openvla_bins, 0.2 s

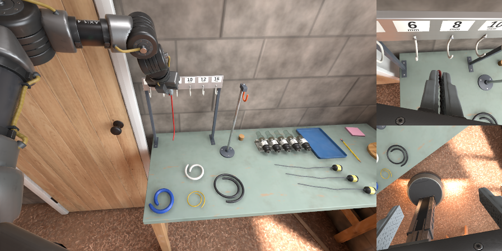R 430 -88 238, 0 75 66, 95 20 -23, 110. L -77 -139 679, 13 25 96, 98 14 -16, 5. Base. Head 18 41. Camera 1592, 0 -75 -66

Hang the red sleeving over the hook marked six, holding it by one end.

128 128 128 128 128 128 255 128 128 128 128 128 128 14 128 128 128 128 128
